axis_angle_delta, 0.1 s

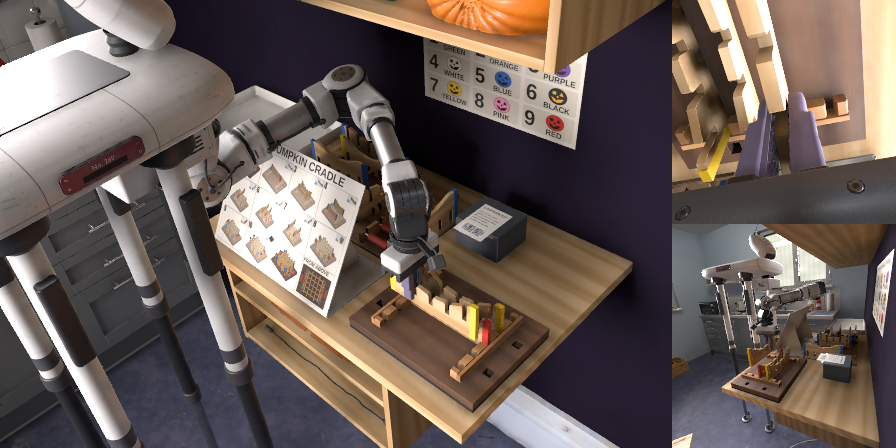R 388 -420 117, 0 0 -100, -100 6 0, 9. Base. Camera -325 -1027 1034, 52 59 -62, 68 -72 -11

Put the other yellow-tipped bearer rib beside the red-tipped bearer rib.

position: 0.0 0.0 -1.2; rotation: -0.84 0.02 0.54 0.3; gripper: 0.0
